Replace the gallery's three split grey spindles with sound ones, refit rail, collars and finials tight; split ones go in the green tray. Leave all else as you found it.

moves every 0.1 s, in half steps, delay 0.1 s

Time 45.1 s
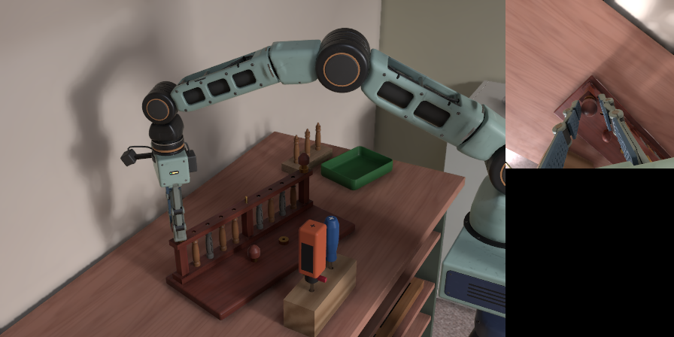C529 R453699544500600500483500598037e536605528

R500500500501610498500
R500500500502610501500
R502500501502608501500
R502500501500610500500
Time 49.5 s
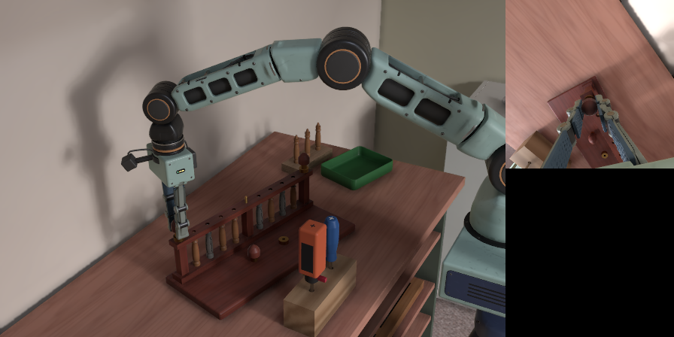C529 R453699544500600501439499579026e537605529

R498502499498392499500
R500502500498392499500
R500502500498390499500
R500502500498390499500
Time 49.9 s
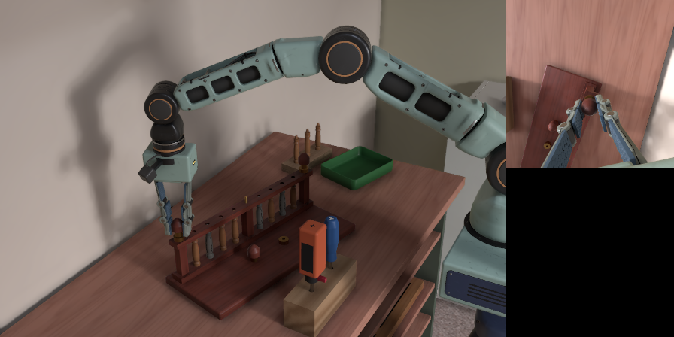C529 R453699544499600501400499508026e538605534

R501502498499390497500
R501502498499392497500
R501502498499390497500
R500502500501398498500
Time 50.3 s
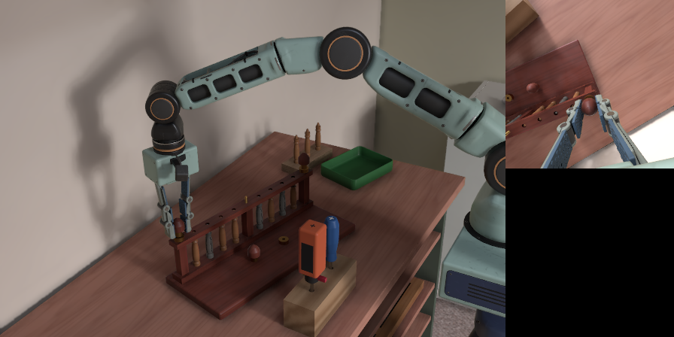C529 R453699544499600500427499431026e538606539

R500502500501436498500
hold
R500502500500496500500
hold
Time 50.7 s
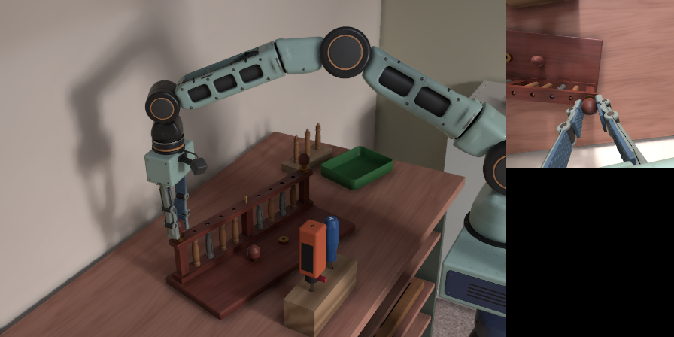C529 R453699544499600500459499409026e539607542

hold
R501502498501502498511
hold
R498500499500500500500
